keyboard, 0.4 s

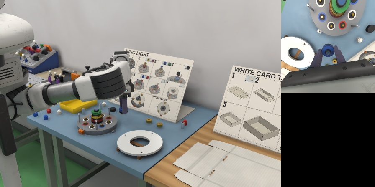R -84 572 1208, 0 100 0, -27 0 96, 38. Base. Camera 668, -1 38 92, 100 2 0

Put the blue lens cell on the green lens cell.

> a83 r16 w15 x38
